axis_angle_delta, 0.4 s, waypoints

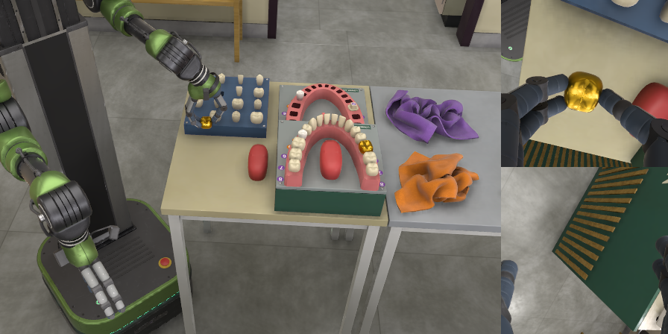R 617 -221 162, 53 0 -85, 85 0 53, 126, tips 0 -75 146, 12 74 147, -12 74 147. L 248 291 118, 0 0 -100, 47 88 0, 27, tips 0 21 145, 12 -23 146, -12 -23 147. Base. Camera 1276 -369 1153, -55 44 -71, 62 79 1

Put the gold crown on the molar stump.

right position: 0.1 0.0 0.0
left position: 9.9 4.6 7.6; rotation: -0.03 0.02 1.00 2.2; gripper: 1.3; thumb: 0.0 -1.5 -0.5; index: 0.0 1.3 -0.4; middle: 0.0 1.3 -0.4
base: 0.0 0.0 0.0
